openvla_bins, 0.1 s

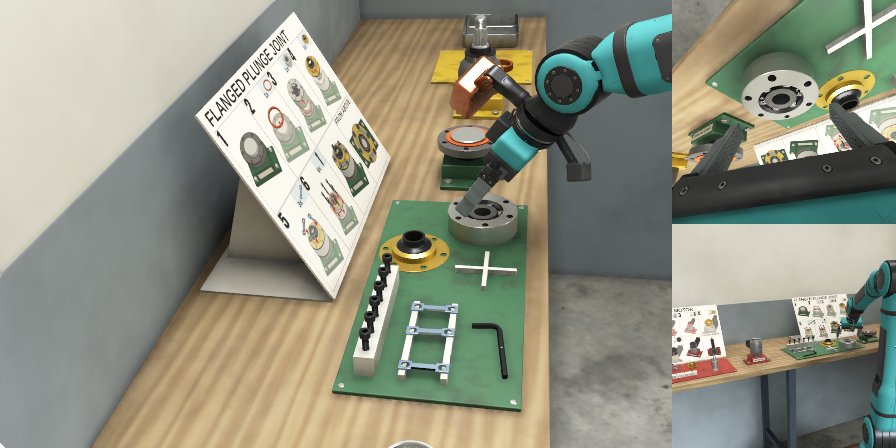R 212 -51 1127, -38 59 71, -57 46 -68, 110. Camera 1427, -8 -85 -51

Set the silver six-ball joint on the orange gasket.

128 134 131 128 128 128 254
